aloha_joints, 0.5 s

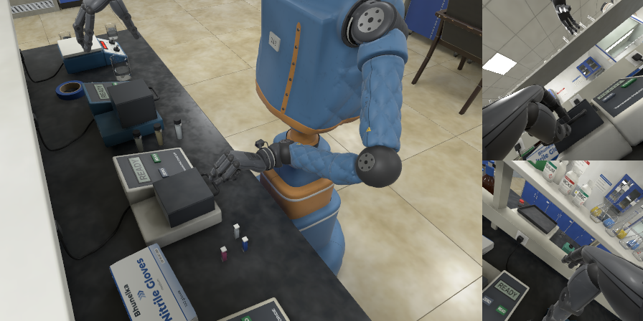R joints 99 13 -67 78 58 -97 56, 595 -49 434, 0 0 -100, 100 0 0, 96, tips 17 -13 122, 29 106 124, 6 107 125, -18 107 121. L joints 43 47 -102 115 -60 -85 114, 456 193 100, 82 0 -57, -57 0 -82, 0, tips 16 -35 123, 24 -53 125, 6 -45 65, -13 -42 56. Torso joints 457. Camera 715 810 800, -35 -64 -69, -88 48 0
[0.756, 0.828, -1.774, 2.002, -1.040, -1.480, 1.992, 0.00, 0.016, -0.035, 0.123, 0.024, -0.053, 0.125, 0.006, -0.045, 0.065, -0.013, -0.042, 0.056, 1.728, 0.235, -1.169, 1.356, 1.011, -1.691, 0.980, 1.00, 0.017, -0.013, 0.122, 0.029, 0.106, 0.124, 0.006, 0.107, 0.125, -0.018, 0.107, 0.121, 0.457]

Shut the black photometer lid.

[0.747, 0.820, -1.776, 1.977, -1.059, -1.482, 2.005, 0.00, 0.018, -0.047, 0.119, 0.023, -0.041, 0.119, 0.006, -0.045, 0.064, -0.013, -0.042, 0.056, 1.729, 0.234, -1.169, 1.354, 1.011, -1.691, 0.979, 1.00, 0.017, -0.013, 0.122, 0.029, 0.106, 0.124, 0.006, 0.107, 0.125, -0.018, 0.107, 0.121, 0.457]
